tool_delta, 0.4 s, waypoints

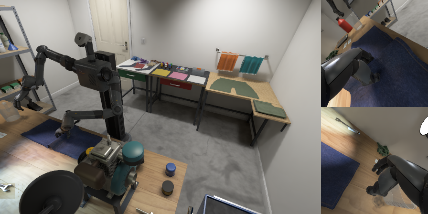R -1055 772 1021, 0 100 1, -48 1 -88, 51, tips 17 13 123, 27 80 125, 6 80 124, -16 80 121. L -703 938 864, -1 100 -1, 93 1 -36, 30, tips 18 -32 121, 26 -78 125, 6 -79 124, -16 -87 121. Base. Camera 956, 3 57 82, 100 -6 0

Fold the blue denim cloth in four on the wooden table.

R500501500 L500503505498500500551t499536502i502481499m500484500r500495500 B500500500
